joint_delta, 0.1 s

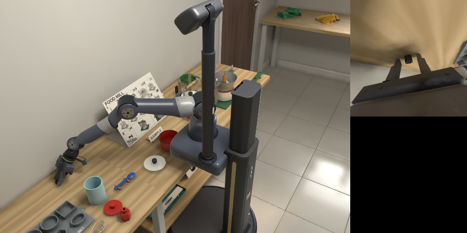R joints -43 88 29 35 32 127, 578 583 18, 20 61 -77, -95 32 0, 44. Torso joints 571. Base. Camera -600 1089 1182, 49 -64 -59, -81 -58 -5

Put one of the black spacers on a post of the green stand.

R500501497498503503460 B500500500
